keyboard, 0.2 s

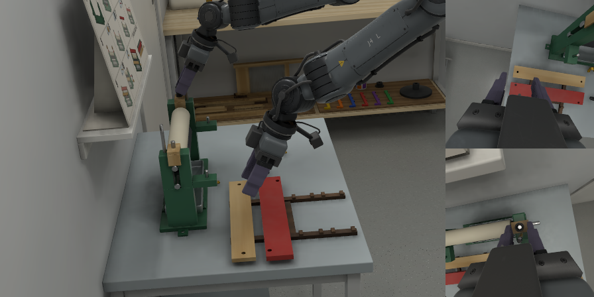R -162 649 1683, -50 87 0, -1 0 100, 32. L -3 693 1228, -47 88 0, 1 0 100, 54. Base. Camera 1648, -4 45 89, 100 9 0

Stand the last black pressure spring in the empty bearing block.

R> d12 r16 L> d4 f11 w39 k1 e10 l2 x18
